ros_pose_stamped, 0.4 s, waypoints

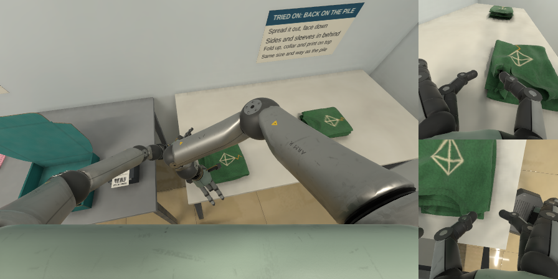R 391 1 76, 14 -34 -93, -92 -39 0, 40, tips 0 -30 145, 23 99 132, 0 28 146, -23 102 129. L 577 57 67, 34 -87 -35, -93 -36 -1, 40, tips 0 30 145, 23 -102 129, 0 -28 146, -23 -102 130. Base. Head 0 57. Camera 125 3 845, 54 0 -84, 0 -100 0
right_pose: {position: {x: 0.3914, y: 0.0010, z: 0.0759}, orientation: {x: 0.820, y: -0.542, z: 0.154, w: 0.103}}
right_gripper: {position: 0.0401}
right_thumb: {thumb_x: 0.0000, thumb_y: -0.0300, thumb_z: 0.1446}
right_index: {index_x: 0.0230, index_y: 0.0991, index_z: 0.1323}
right_middle: {middle_x: 0.0000, middle_y: 0.0278, middle_z: 0.1462}
right_ring: {ring_x: -0.0230, ring_y: 0.1024, ring_z: 0.1295}
left_pose: {position: {x: 0.5769, y: 0.0574, z: 0.0669}, orientation: {x: 0.677, y: -0.466, z: 0.473, w: 0.317}}
left_gripper: {position: 0.0401}
left_thumb: {thumb_x: 0.0000, thumb_y: 0.0299, thumb_z: 0.1448}
left_index: {index_x: 0.0230, index_y: -0.1023, index_z: 0.1292}
left_middle: {middle_x: 0.0000, middle_y: -0.0279, middle_z: 0.1464}
left_ring: {ring_x: -0.0230, ring_y: -0.1017, ring_z: 0.1301}
base: {forward: 0.0000, left: 0.0000, turn_left: 0.000}
head: {pan: -0.001, tilt: 1.000}

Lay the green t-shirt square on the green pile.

right_pose: {position: {x: 0.3889, y: 0.0046, z: 0.0897}, orientation: {x: 0.810, y: -0.576, z: 0.094, w: 0.062}}
right_gripper: {position: 0.0399}
right_thumb: {thumb_x: 0.0000, thumb_y: -0.0298, thumb_z: 0.1445}
right_index: {index_x: 0.0230, index_y: 0.1032, index_z: 0.1284}
right_middle: {middle_x: 0.0000, middle_y: 0.0293, middle_z: 0.1462}
right_ring: {ring_x: -0.0230, ring_y: 0.1027, ring_z: 0.1293}
left_pose: {position: {x: 0.5770, y: 0.0647, z: 0.0783}, orientation: {x: 0.710, y: -0.499, z: 0.411, w: 0.278}}
left_gripper: {position: 0.0406}
left_thumb: {thumb_x: 0.0000, thumb_y: 0.0308, thumb_z: 0.1447}
left_index: {index_x: 0.0230, index_y: -0.1026, index_z: 0.1289}
left_middle: {middle_x: 0.0000, middle_y: -0.0281, middle_z: 0.1462}
left_ring: {ring_x: -0.0230, ring_y: -0.1033, ring_z: 0.1288}
base: {forward: -0.0001, left: 0.0002, turn_left: 0.000}
